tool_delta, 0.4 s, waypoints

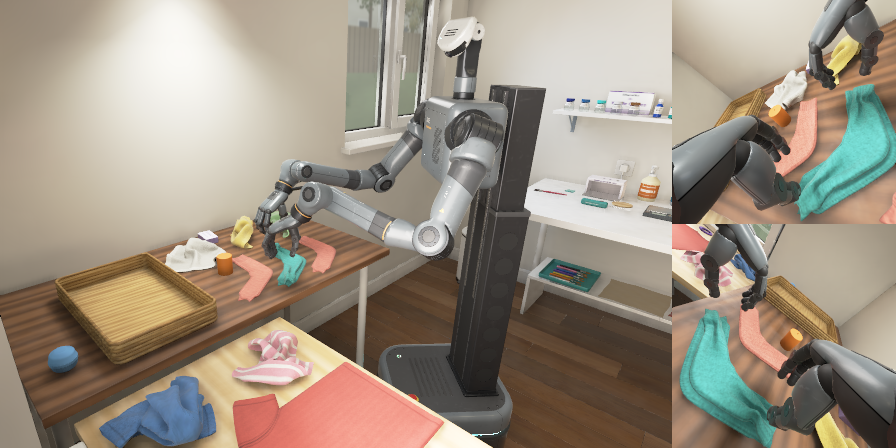R -206 546 1356, 0 100 -1, -70 0 -72, 40, tips 17 18 123, 26 75 125, 6 75 124, -15 75 121. L -152 542 1167, 0 100 0, 99 0 -16, 40, tips 17 -19 123, 26 -75 125, 6 -75 125, -15 -75 121. Base. Camera 1378, 1 36 93, 100 -2 0

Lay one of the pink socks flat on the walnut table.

R488545504500500516489t501511499i499493500m500496500r500497500 L463471506500500500492t500496500i500504499m500503500r500503500 B500500500
